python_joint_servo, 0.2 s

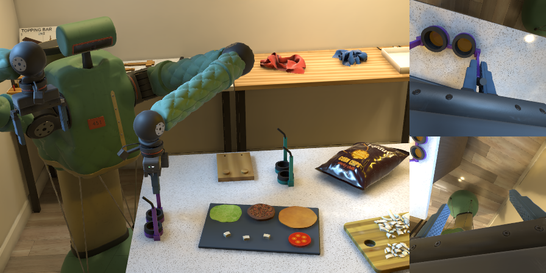R joints 154 58 -126 104 -56 102 -141, 634 -407 324, 0 0 -100, 0 -100 0, 110. L joints 113 13 -102 91 -68 84 -52, 744 -144 89, 0 0 -100, -81 59 0, 6. Torso joints 499. Base. Camera 1962 -821 936, -73 52 -44, 60 80 -6
right.servo_j([2.680, 1.009, -2.208, 1.814, -0.983, 1.788, -2.455])
right.gripper.move(0.110)
left.servo_j([1.974, 0.228, -1.774, 1.583, -1.183, 1.464, -0.907])
left.gripper.move(0.006)
torso.move(0.499)
base.move(0.000, 0.000, 0.000)

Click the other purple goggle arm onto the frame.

left.servo_j([1.969, 0.228, -1.776, 1.586, -1.188, 1.460, -0.905])
left.gripper.move(0.000)
